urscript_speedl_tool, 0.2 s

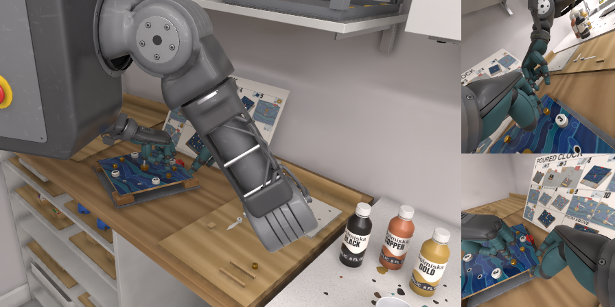R -71 550 996, -61 79 1, 10 7 99, 13, tips 15 27 125, 15 67 126, 7 43 71, -10 41 63. L -150 555 1003, 31 95 7, -93 32 -20, 0, tips 21 -44 80, 18 -47 124, 7 -44 74, -10 -40 66. Base. Camera 1522, 3 45 89, 100 -6 0

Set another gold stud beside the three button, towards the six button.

speedl(in_tool([-0.170, 0.005, -0.158, 0.18, -0.49, -0.44]), a=5) # right
rq_move(221) # right
set_thumb([0.000, 0.000, 0.000]) # right
set_index([0.000, 0.000, 0.000]) # right
set_middle([0.000, 0.000, 0.005]) # right
set_ring([0.000, 0.000, 0.000]) # right
speedl(in_tool([0.002, 0.004, 0.023, 0.01, 0.00, 0.00]), a=5) # left
rq_move(255) # left
set_thumb([0.000, 0.000, 0.000]) # left
set_index([0.000, 0.000, 0.000]) # left
set_middle([0.000, 0.000, 0.000]) # left
set_ring([0.000, 0.000, 0.000]) # left
set_base([0.000, 0.000, 0.00])
